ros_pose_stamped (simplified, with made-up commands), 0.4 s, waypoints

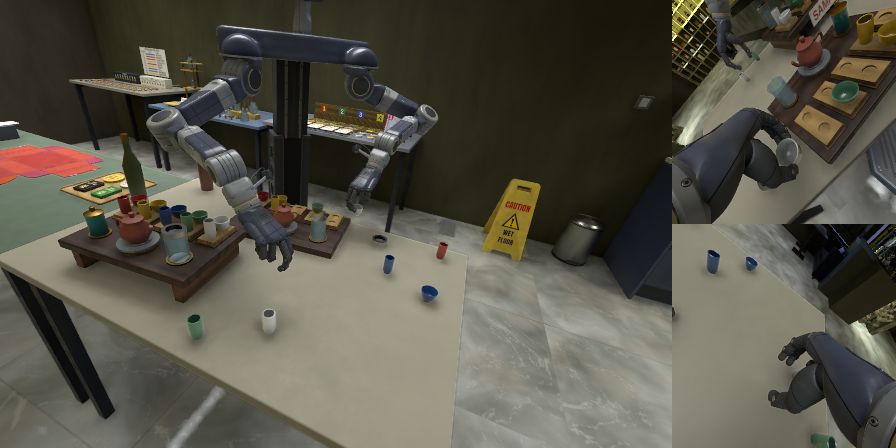R 603 -226 112, 0 0 -100, 79 61 0, 49, tips 15 15 124, 24 79 125, 6 79 125, -10 40 66, -21 39 60. L 353 121 99, 0 0 -100, -49 87 0, 36, tips 15 -19 124, 24 -70 125, 6 -71 125, -10 -42 56, -22 -42 51. Base. Camera 1197 -340 560, -79 36 -49, 37 92 9
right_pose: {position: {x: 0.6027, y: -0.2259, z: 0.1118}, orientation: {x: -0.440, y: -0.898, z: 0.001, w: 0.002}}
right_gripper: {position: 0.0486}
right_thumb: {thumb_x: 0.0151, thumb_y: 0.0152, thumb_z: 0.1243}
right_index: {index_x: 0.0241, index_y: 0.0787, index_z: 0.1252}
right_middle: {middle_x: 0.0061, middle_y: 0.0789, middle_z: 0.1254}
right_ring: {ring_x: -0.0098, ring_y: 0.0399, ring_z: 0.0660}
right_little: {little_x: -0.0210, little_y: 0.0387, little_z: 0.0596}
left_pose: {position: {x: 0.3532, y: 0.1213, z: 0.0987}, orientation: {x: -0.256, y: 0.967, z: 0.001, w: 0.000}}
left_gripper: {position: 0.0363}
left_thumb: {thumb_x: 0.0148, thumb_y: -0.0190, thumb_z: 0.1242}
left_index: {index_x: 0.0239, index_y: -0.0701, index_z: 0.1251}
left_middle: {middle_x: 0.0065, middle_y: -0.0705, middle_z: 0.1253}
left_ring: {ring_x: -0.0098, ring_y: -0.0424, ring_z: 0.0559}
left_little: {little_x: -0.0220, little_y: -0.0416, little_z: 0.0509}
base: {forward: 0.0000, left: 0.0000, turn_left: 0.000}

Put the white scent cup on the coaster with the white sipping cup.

right_pose: {position: {x: 0.6795, y: -0.2488, z: 0.0946}, orientation: {x: -0.565, y: -0.825, z: 0.003, w: 0.000}}
right_thumb: {thumb_x: 0.0154, thumb_y: 0.0152, thumb_z: 0.1243}
right_middle: {middle_x: 0.0060, middle_y: 0.0790, middle_z: 0.1253}
right_ring: {ring_x: -0.0098, ring_y: 0.0399, ring_z: 0.0659}
right_little: {little_x: -0.0207, little_y: 0.0387, little_z: 0.0596}
left_pose: {position: {x: 0.3197, y: 0.0808, z: 0.0926}, orientation: {x: -0.159, y: 0.987, z: -0.001, w: -0.003}}
left_gripper: {position: 0.0215}
left_thumb: {thumb_x: 0.0156, thumb_y: -0.0315, thumb_z: 0.1221}
left_index: {index_x: 0.0232, index_y: -0.0652, index_z: 0.1241}
left_middle: {middle_x: 0.0062, middle_y: -0.0632, middle_z: 0.1230}
left_ring: {ring_x: -0.0100, ring_y: -0.0422, ring_z: 0.0556}
left_little: {little_x: -0.0216, little_y: -0.0416, little_z: 0.0511}
base: {forward: -0.0001, left: -0.0001, turn_left: 0.000}
